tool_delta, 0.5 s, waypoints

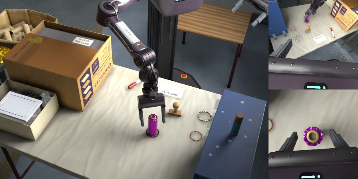R 70 1127 931, 9 86 -50, -98 0 -18, 85. L 476 820 1272, -71 55 -44, -56 -6 82, 110. Camera 1958, -1 71 71, 100 1 0

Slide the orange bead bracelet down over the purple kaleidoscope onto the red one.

R540483498509501486497 L500500500500500500500
